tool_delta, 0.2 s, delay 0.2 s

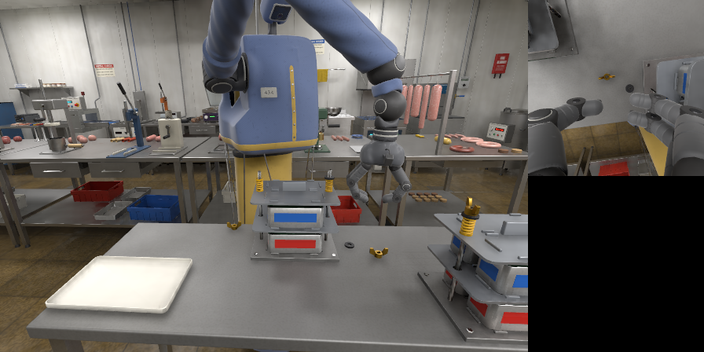R 310 313 701, -4 100 1, -96 -4 26, 38, tips 0 -31 158, 15 29 160, -15 29 160. Base. Camera 485, -1 31 95, 100 2 0

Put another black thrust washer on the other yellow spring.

R493494521500501465499t500500500i500500500m500500500 B500500500
